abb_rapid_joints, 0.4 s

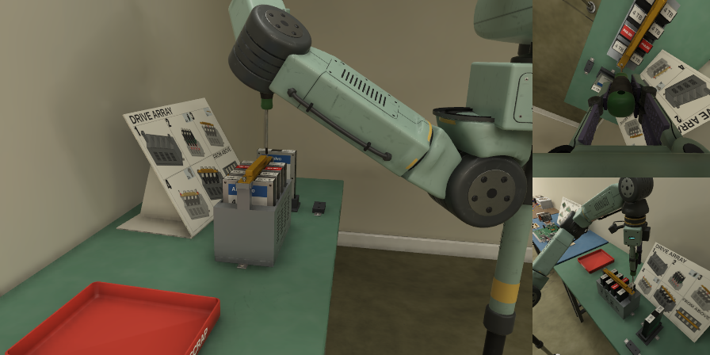R joints -15 119 61 83 61 115 155, 597 -269 334, 1 -6 -100, 85 52 -2, 31. Torso joints 607. Base. Camera 406 682 385, 19 -95 -27, -98 -20 1
MoveAbsJ [-14.9,119.1,61.4,83.4,60.6,114.9,154.9], vmax, fine, tool0;
g_MoveTo 30.6;
Set_torso [606.9];
Set_base [0.0,0.0,0.0];

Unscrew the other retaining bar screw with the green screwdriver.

MoveAbsJ [-16.1,120.0,63.3,84.5,59.4,113.0,143.5], vmax, fine, tool0;
g_MoveTo 1.0;
